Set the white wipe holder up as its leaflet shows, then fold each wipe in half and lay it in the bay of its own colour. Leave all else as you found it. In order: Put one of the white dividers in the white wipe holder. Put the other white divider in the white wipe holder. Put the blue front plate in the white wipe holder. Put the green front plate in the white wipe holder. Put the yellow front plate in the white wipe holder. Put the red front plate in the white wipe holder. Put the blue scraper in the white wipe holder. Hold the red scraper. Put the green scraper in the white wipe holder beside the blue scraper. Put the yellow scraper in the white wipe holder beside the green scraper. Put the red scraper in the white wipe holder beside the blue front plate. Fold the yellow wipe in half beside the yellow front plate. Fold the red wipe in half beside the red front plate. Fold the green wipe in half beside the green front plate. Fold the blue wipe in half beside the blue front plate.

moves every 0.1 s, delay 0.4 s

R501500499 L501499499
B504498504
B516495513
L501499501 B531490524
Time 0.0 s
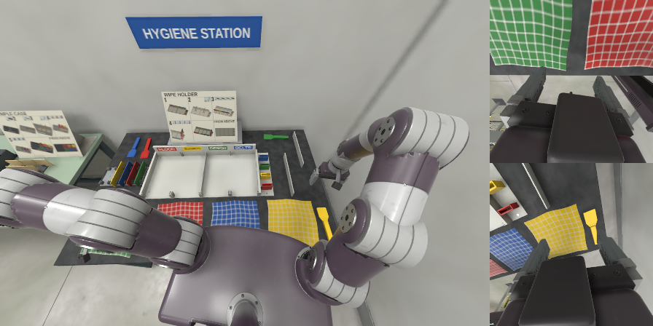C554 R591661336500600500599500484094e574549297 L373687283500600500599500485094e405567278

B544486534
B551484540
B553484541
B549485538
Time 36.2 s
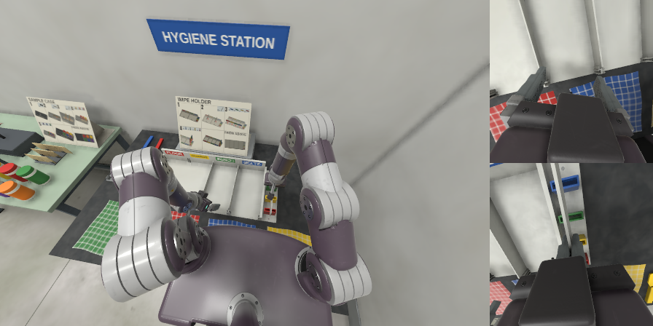C554 R537691349504598521599500484007e539568319 L459692327523590537586499449094e451571294

R453502506
R454502507
R455502506
R457502506
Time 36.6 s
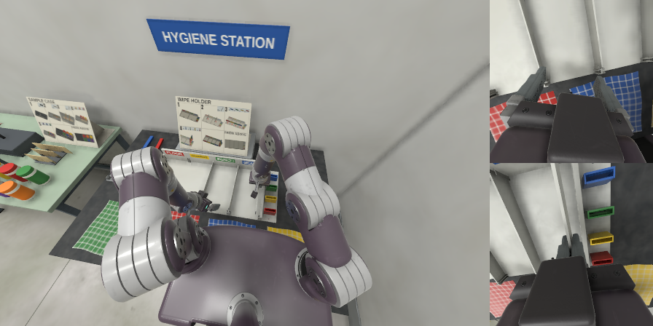C554 R520692352504598521599499484007e527571317 L459692327523590537586499449094e451571294

R465501505
R476500503
R486500501
hold
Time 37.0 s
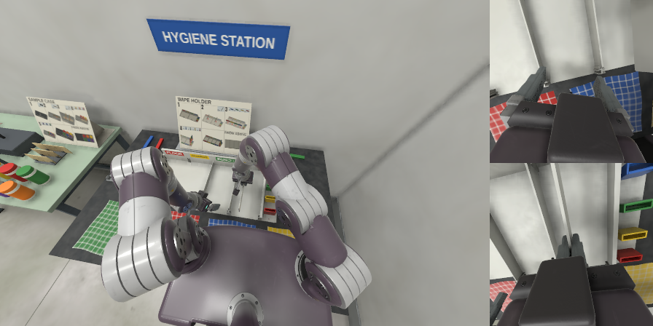C554 R502693355504598520599499485007e516576314 L459692327523590537586499449094e451571294

R500499500
hold
hold
hold
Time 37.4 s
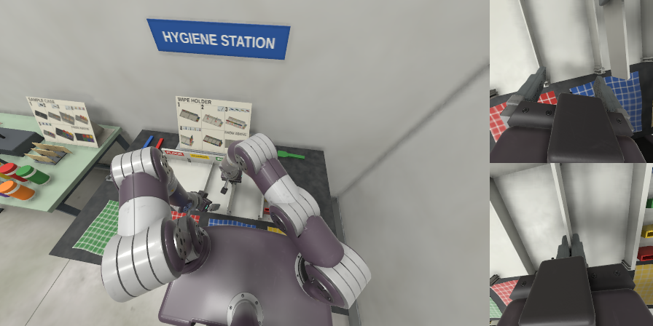C554 R489694357503598521599500485007e510581313 L459692327523590537586499449094e451571294

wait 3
B500502500
B500509500
R501499499 B500520500
B500530500
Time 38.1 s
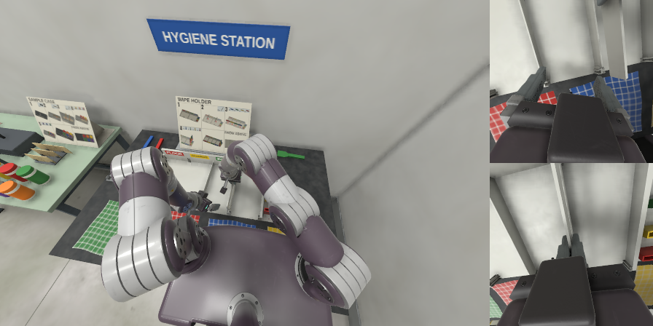C554 R488694357503598521599500485007e510581313 L459692327523590537586499449094e451571294

B500540500
B500548499
B500555499
B500560499
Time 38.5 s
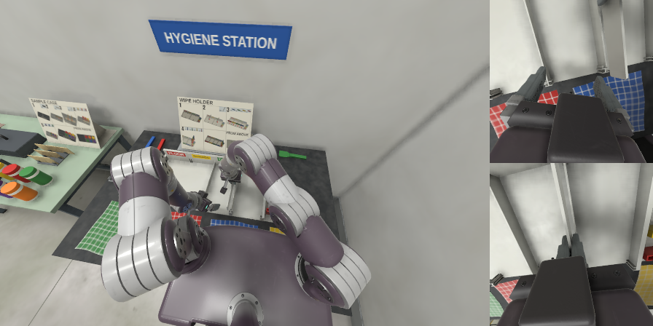C554 R487694357502598521599501485007e509581313 L458691327522590537586500449094e450571294

B500563500
B500565500
B500565500
B501564499
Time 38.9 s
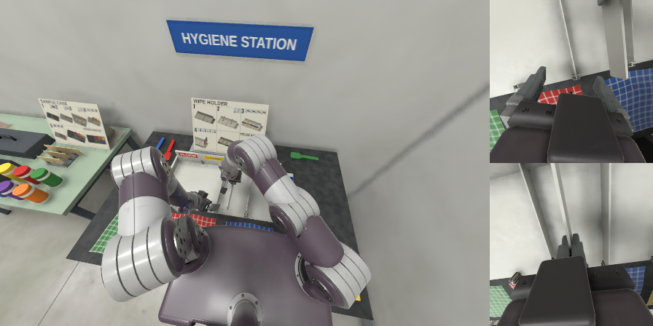C554 R488694357503598521599500485007e510581313 L459692327523590537586499449094e451571294

B501561499
B500556499
B500549500
B500540500
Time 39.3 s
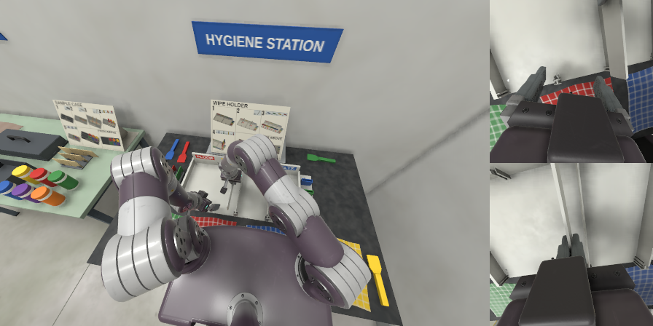C554 R488694357503598521599500485007e514581312 L459692327523590537586499449094e455571294

B500531500
B500521500
B500510500
hold
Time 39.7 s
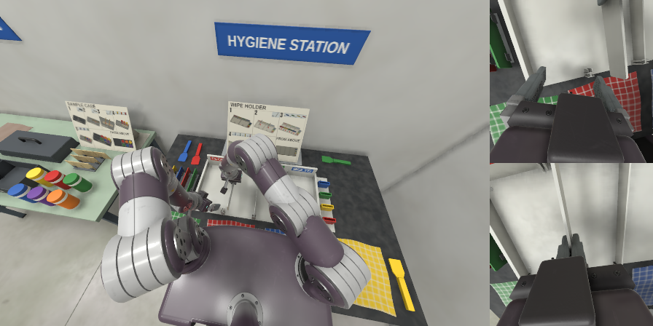C554 R489694357503598521599500485007e514581312 L460692327523590537586499448094e455571294

hold
R501501499
R499505501
R499509503
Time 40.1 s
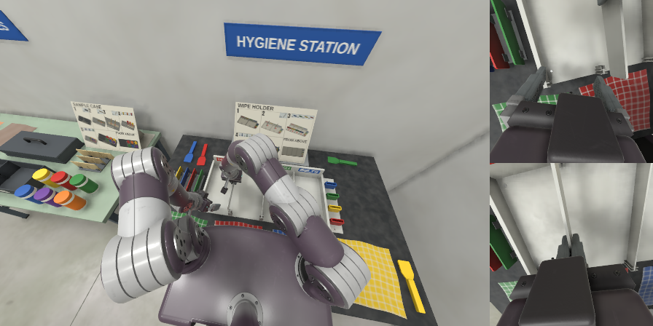C554 R490694357503598521599500485007e512581313 L461692327523590537586499448094e453571294

R501512504
R503513504
R503512504
R502510503
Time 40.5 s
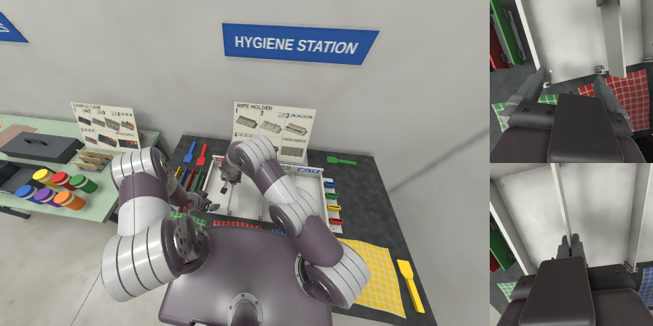C554 R488696357503598520599500485007e510582313 L459692327523590537586499449094e451571294

R501507502
hold
hold
hold
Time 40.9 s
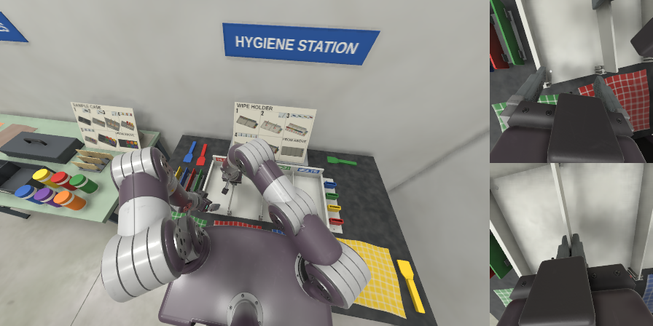C554 R489702359503598520599500485007e510587315 L459692327523590537586499449094e451571294

hold
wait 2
R500499499
hold
R500499499
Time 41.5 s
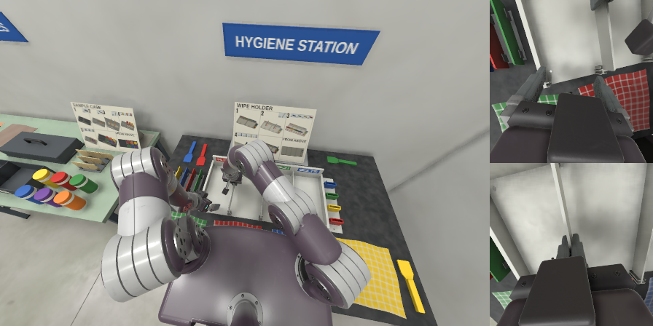C554 R489703360503598521599500485007e510589316 L459692327523590537586499449094e451571294

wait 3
R501499500
hold
R502500501
hold
hold
R501499500
hold
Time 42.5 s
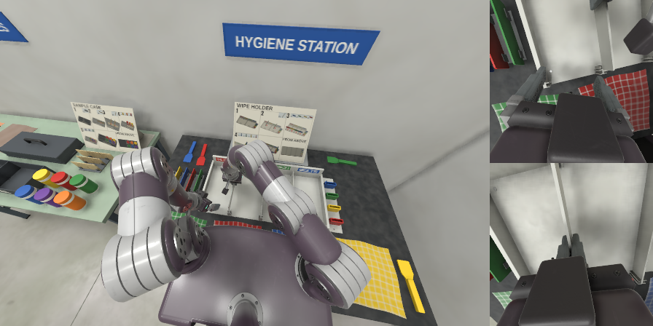C554 R489703360503598521599500485007e510589316 L459692327523590537586499448094e451571294

R501499500
R501499500
R501499500
R501499501
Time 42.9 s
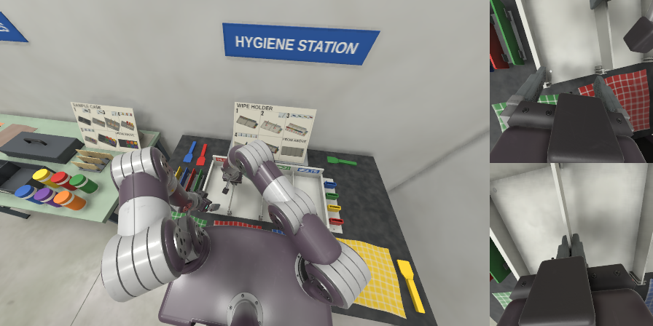C554 R489703361503598521599500485007e510590316 L459692327523590537586499448094e451571294

hold
R501499499
hold
hold
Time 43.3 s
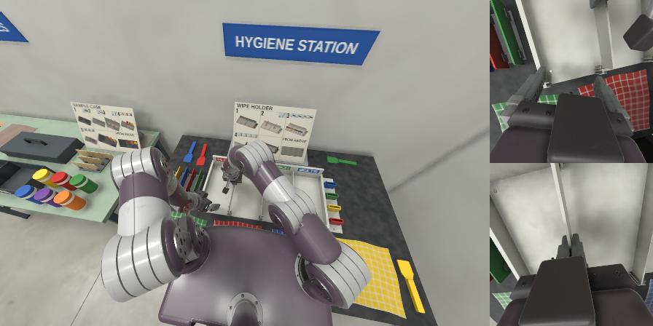C554 R489703361503598521599500485007e510590316 L459692327523590537586499448094e451571294

R500499499
hold
hold
hold
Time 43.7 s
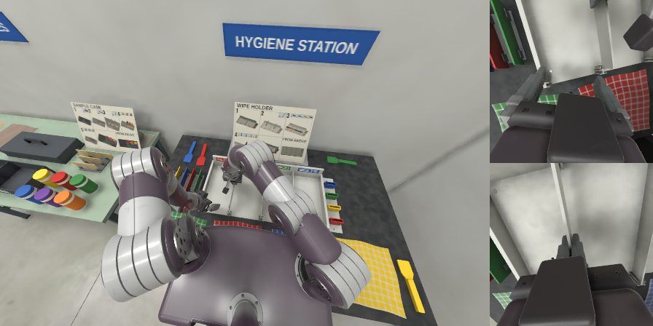C554 R489703361503598521599500485007e510590316 L459692327523590537586499448094e451571294

R501500499
R502500499
R502501499
R501502499
R501503499
R501503499
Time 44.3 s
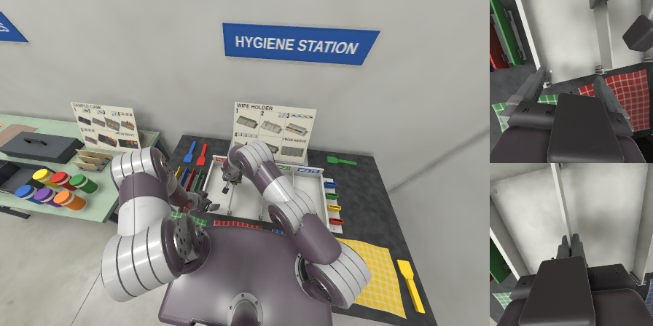C554 R489703361503598521599500485007e510590316 L459692327523590537586499448094e451571294

R501503499
R500503499
R500503499
R501503499
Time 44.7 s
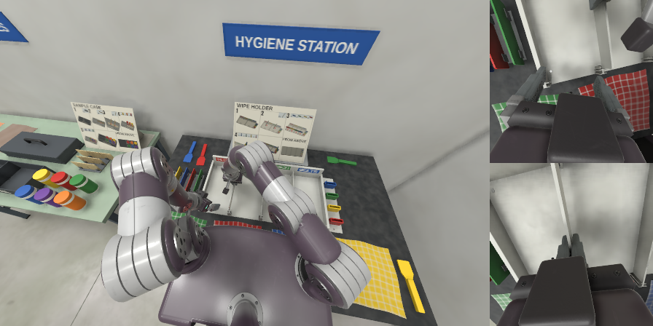C554 R489705361503598521599500485007e510591317 L459692327523590537586499448094e451571294

R501503499
R501502499
hold
hold
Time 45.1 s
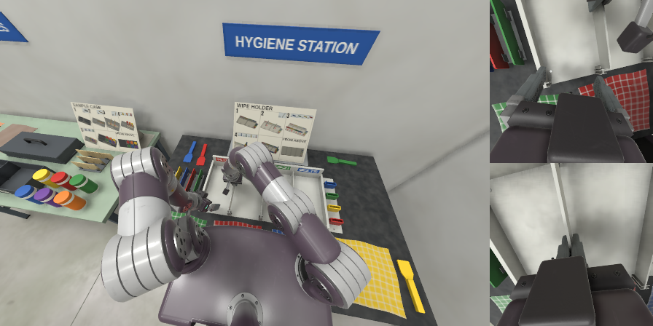C554 R489706361503598521599500485007e510593317 L459692327523590537586499448094e451571294

hold
hold
hold
R501499499
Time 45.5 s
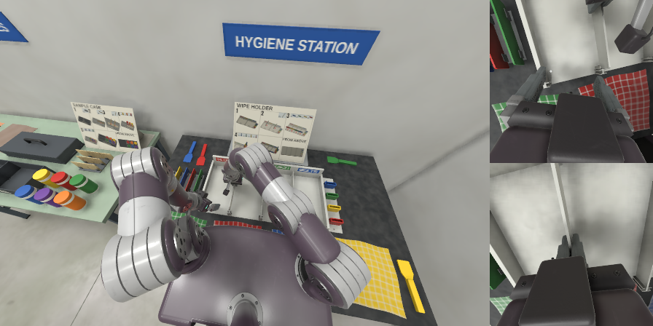C554 R490708361503598521599500485007e510594317 L459692327523590537586499448094e451571294

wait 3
R501501499
R501503499
R501504499
R501504499
R501504499
R501505499
R501505499
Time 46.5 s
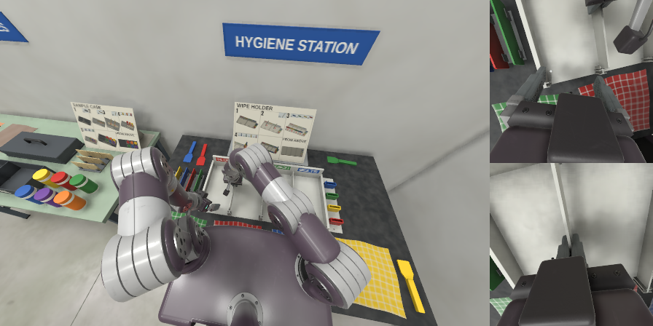C554 R490709361503598521599500485007e510594317 L459692327523590537586499448094e451571294

R501505499
R501504499
R501504499
R501504499
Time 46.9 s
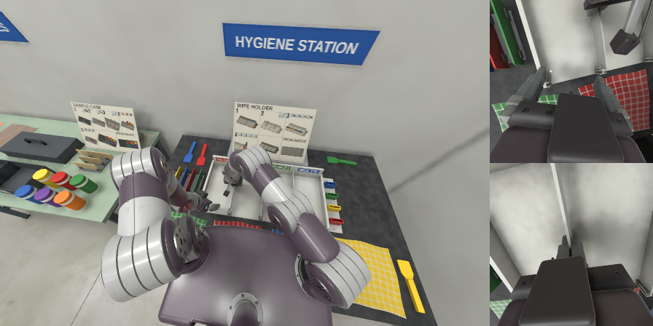C554 R490711361503598521599500485007e509597318 L459692327523590537586499448094e451571294

R501505499
R501505499
R501504499
R501506499
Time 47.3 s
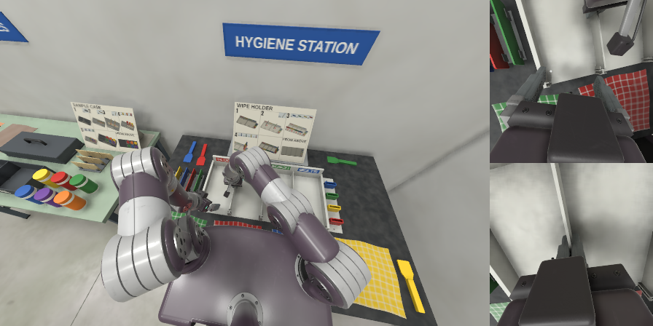C554 R490714361503598521599500485007e509599318 L459692327523590537586499448094e451571294

R501507499
hold
R501499499
hold
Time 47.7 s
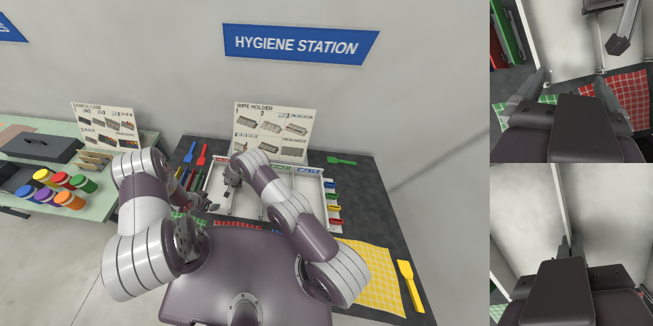C554 R489715361503598521599500485007e509600319 L459692327523590537586499448094e451571295

hold
hold
hold
hold
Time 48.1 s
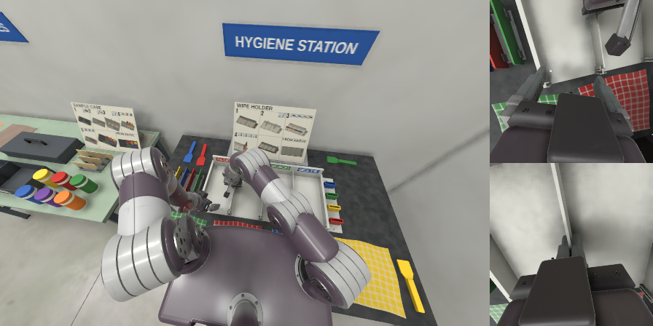C554 R489715361503598521599500485007e509600318 L459692327523590537586499449094e451571294

R501499499500500500509 L500499500
R501499499500500500513 L499499500
R501498499 L497499501499499501500
R501495499500500500506 L495499502498498501496
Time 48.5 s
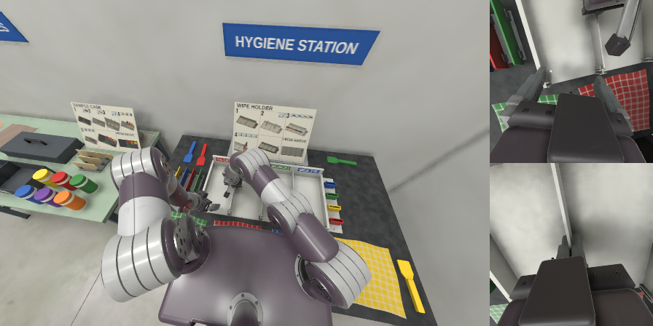C554 R490715361503598521599500485007e509600318 L459692327523590537586499448094e451571294

R501484499 L493500503498498501500
R501471499 L491499505498498501494
R501461499 L489499506497498501500
R502457497500500500506 L487499507497497501497
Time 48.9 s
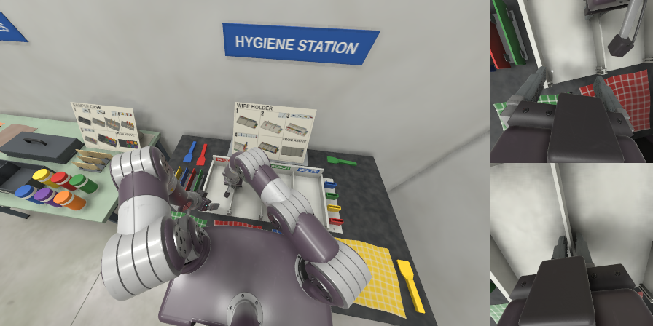C554 R490714361503598520599500485027e509600318 L458692328522591536586499449094e451571295

R510462494500498500500 L487499507497497502500
R519471489500496500504 L488499507497497502497
R530481483501493500500 L488499507497497502500
R537488480501491500504 L487499507497496502497
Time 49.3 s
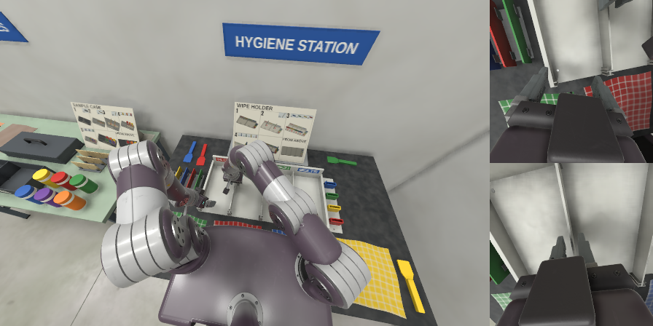C554 R490704361503598521599500485026e510590317 L455692330521592533587498451086e449570298

R539492479501491499500e512487499 L488499507497497502500e495499507
R538492479501491499504e509490498 L488499507497497501496e495500506
R537492478500491500500e510490498 L488499506497497501500e494499508
R536493478500492501500 L488499506497497502500
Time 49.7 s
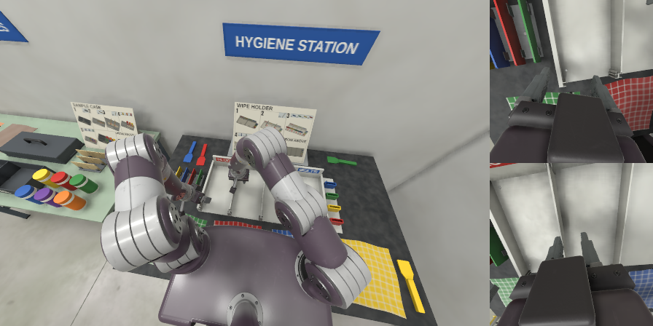C554 R497692357501598522600501491036e515576314 L449692333517594530589498455080e446570302

R538494477500492501504 L488499506497497502497
R541494475500491500500 L488498506497497502500
R542494474501490500505 L488498506497497502497
R541493475501490500500 L488499507497497502500
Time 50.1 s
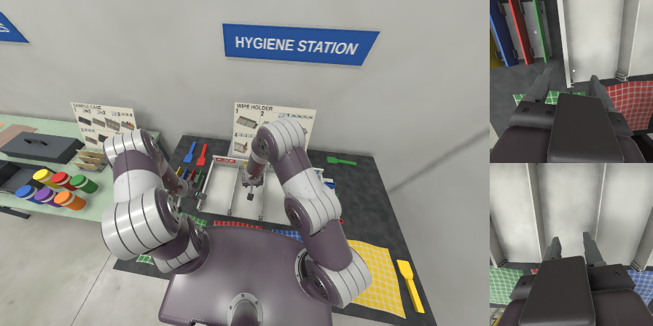C554 R512689349499597524600500504044e523568313 L443692336515595526591497460073e443570305

R541493476500490500504 L487499508497497502497
R540493477500490499500e530497470 L487499507497497502500
R540494477501490499504e528496472 L487499507497497501496e496499508
R540495476501489500500 L487499507497497501500
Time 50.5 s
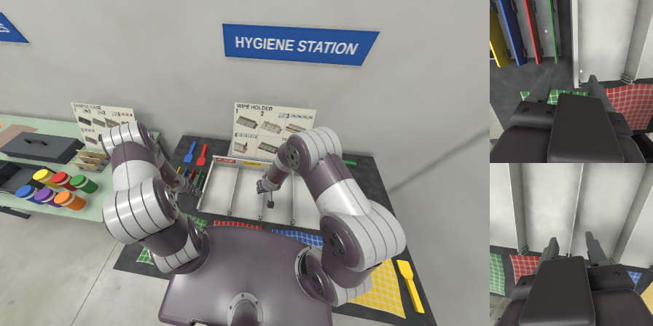C554 R528686340495597524598501517053e538565303 L438692339512597522593497464067e440569311

R540497476501488500504 L486498507497497502497
R539500476502487501500e523502479 L487498507497497502500e487495523
R538503475502486501505e524499492 L487499507497497502497e491498516
R538503476502486501500 L486500508496497502500
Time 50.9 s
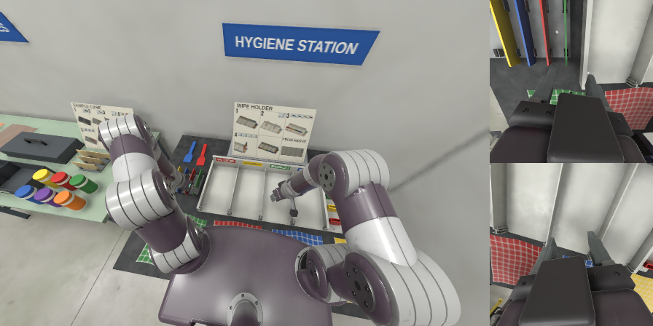C554 R546682330490596525594501534061e552564288 L431692343509598517595497468060e436567316

R538503476502486501504e530499501 L486499508496497502497e496500508
R538503475502485502500 L488499507497496501500
R539503475502485502504e538500503 L487498507497496502497e497501502
R540503475502485501500 L487499506497497502500
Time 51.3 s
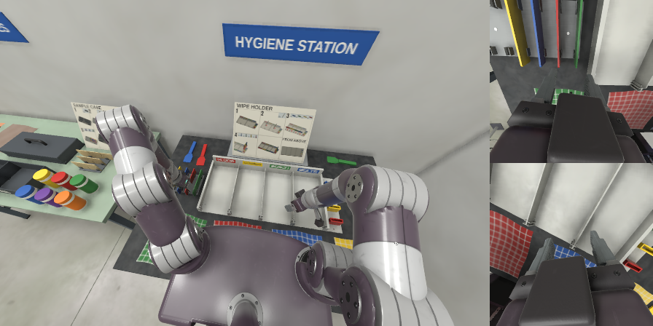C554 R563683320483595525586502551070e562565279 L425692346506599513596498472054e432567323

R539503475502486501505 L486498507497497502497
R539503475502486501500 L486499506496497502500
R539502475502485501504 L487499506497497502497
R539503475502485501500 L489499506497497502500
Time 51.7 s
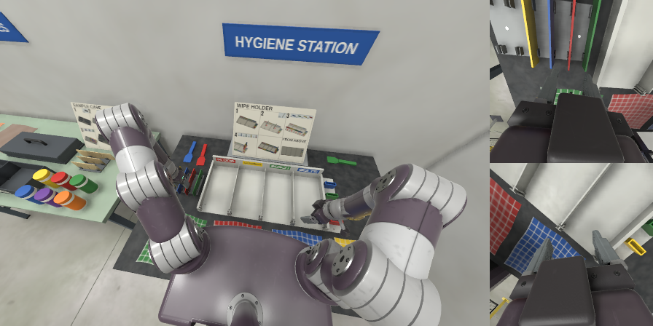C554 R578684309475594524573502569078e576565278 L420692350504600508597498477048e430568326

R539503475502485501504 L490499505498497502500
R540503475502486502500 L492499503498498501500
R536502477502487501500 L493499502499499501500
R528502482501490500500 L495498502499499501500
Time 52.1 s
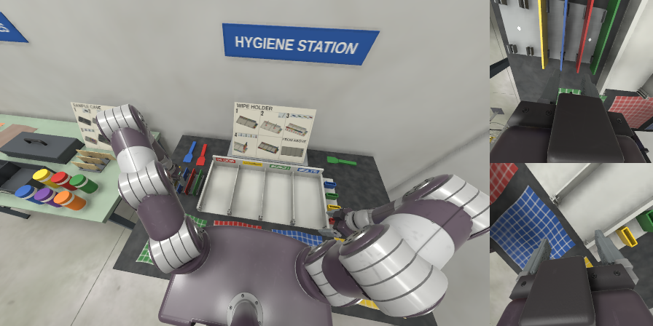C554 R592685300468592521559502581088e590567275 L415692352502600504598499481042e428570327

R517501489501493500500 L497499501499499500497
R508501495 L499500500500500500500
hold
hold
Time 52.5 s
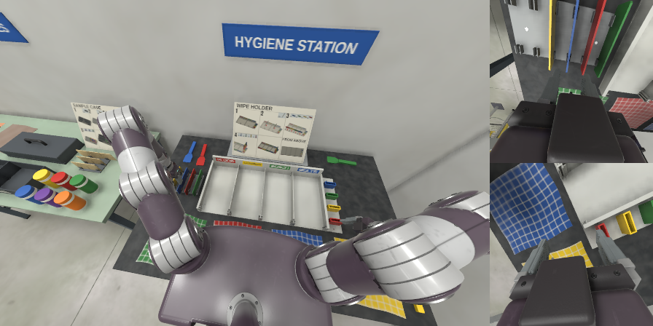C554 R609686289461591517540500592092e601572270 L410691354500600501599500484042e427571328

hold
R500499499
hold
hold
hold
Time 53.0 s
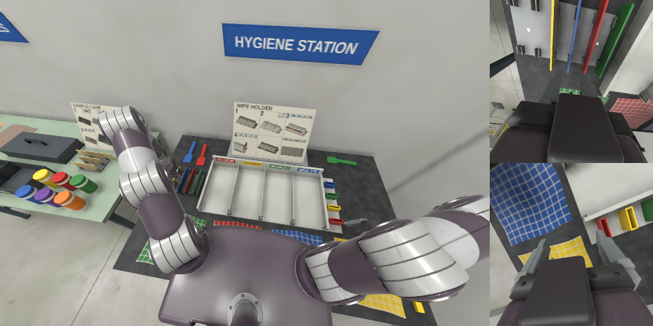C554 R612687287460590516536500593092e604574269 L410691355500600500599500484039e427571328

hold
hold
R499500500
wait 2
R500499499
hold
L500501502500500500497
L500505507
L501511515500500500495
L501516522
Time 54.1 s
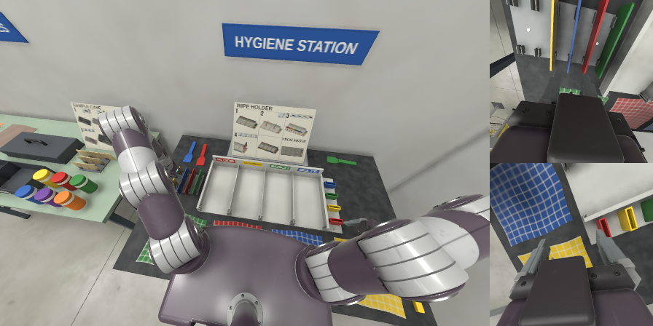C554 R612687288460590516536500593092e604574269 L410691355500600500599500484039e427571328

L501520525500499500495
L501520523
L501521517
L500522508
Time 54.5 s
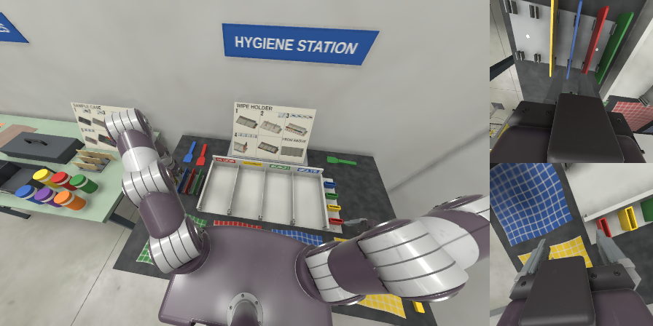C554 R612687288460590516536500593092e604574269 L410694358500600500599500484031e427575330

L500522502
L500522499
L500520499500500500497
L499516499
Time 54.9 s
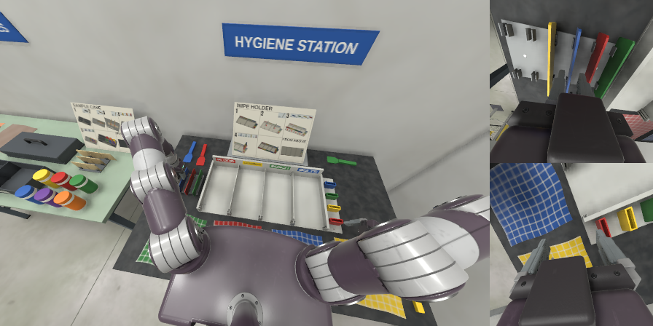C554 R612687287460591516536500593092e604574268 L411704368500600499599500485026e428586336

L500509499
L500503499
hold
hold
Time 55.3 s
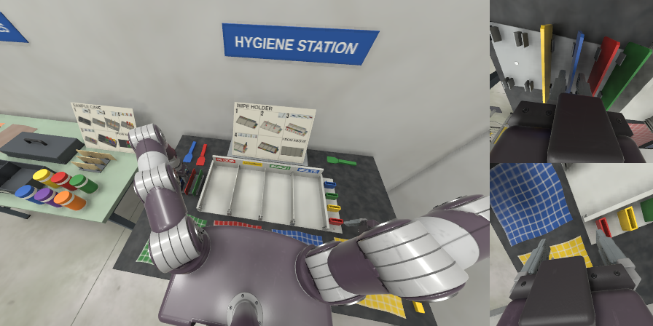C554 R612687288460591516536500593092e604574269 L411713368500600499599500485023e427594338

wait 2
L500499499501500500489
hold
L500499499500500500500
hold
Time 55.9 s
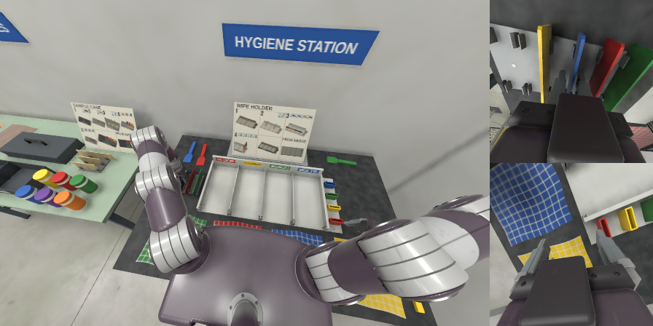C554 R612687288460590516536500593092e604574269 L411715368500600499599500485023e427596338

L500499500500500500488
hold
hold
hold
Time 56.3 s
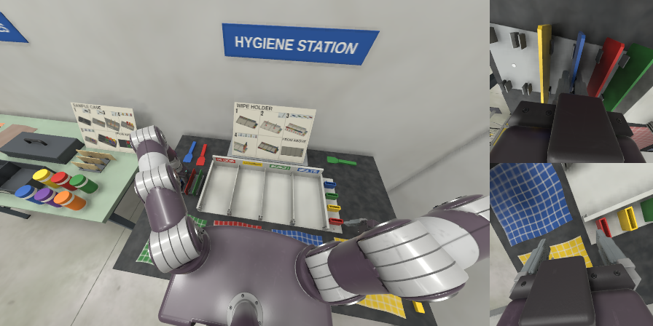C554 R612687288460590516536500593092e604574269 L411715368500600500599500485012e427596338

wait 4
L500496499
L500492499
L500485499
L500479499
L501472497
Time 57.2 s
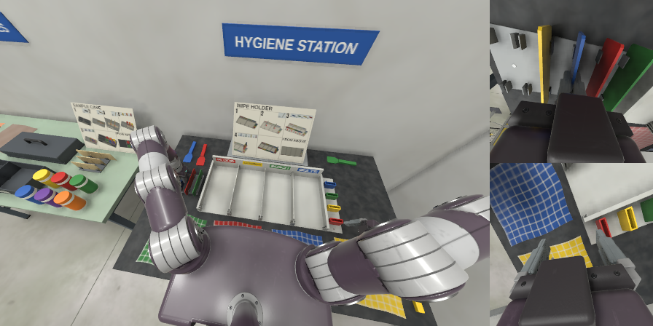C554 R612687288460591516536500593092e604574269 L411715368500600500599500485007e427596338

L503467496500501500500
L508465494500503500500
L514468491500505500500
L522478487499509500500
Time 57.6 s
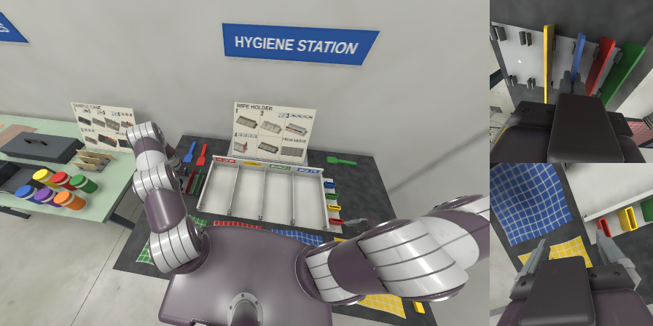C554 R612687287460591516536500593092e604574269 L411708368500600500599500485007e427591337

L528488483499513499500
L532495481499515499500
L534498480500516499500
L535498480500517500500
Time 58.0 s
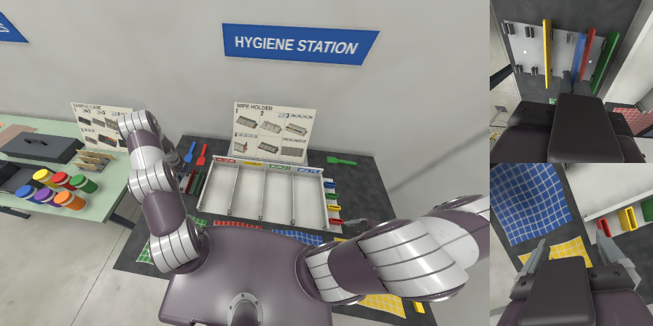C554 R612687288460591516536500593092e604574269 L415695366499600501598501480007e431578334

L535498480500517500500
L535498480500517499500
L535499480499517499500
L535498481499517499500
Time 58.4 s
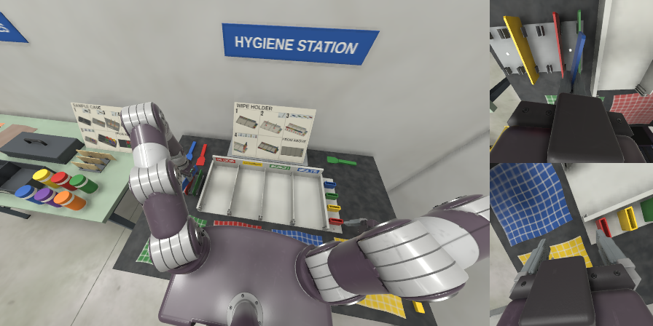C554 R612687288460591516536500593092e604574269 L429693358500600500591500459007e438571333

L535498481500516499500
L535498480500516500500
L534499480500517500500
L534499480500517500500
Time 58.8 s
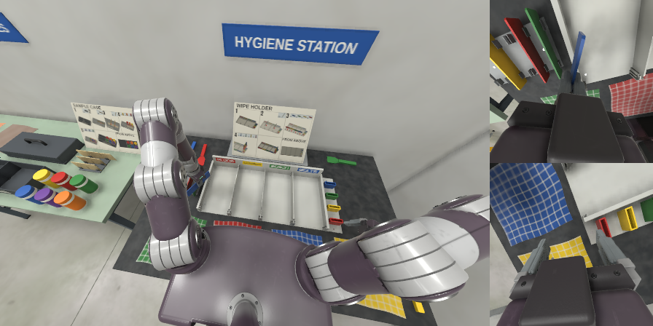C554 R612687288460591516536500593092e604574269 L444692351499600500578500438007e447568332

L535499480500517499500
L535499480500516499500
L534499479500516500500
L534500478500517500500
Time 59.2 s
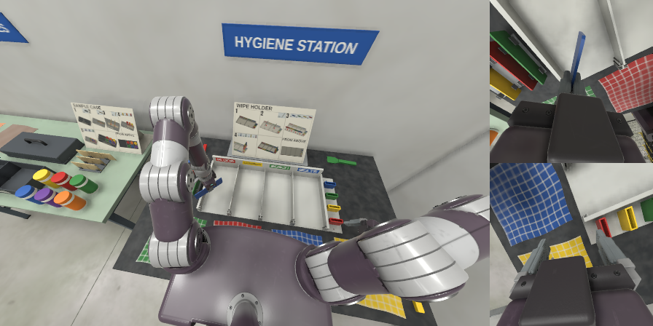C554 R612687288460591516536500593092e603574269 L459692343499600500561501421007e458565332

L534500479500517500500
L535500480500515500500
L536500482500514500500
R499499499 L539501485500512500500
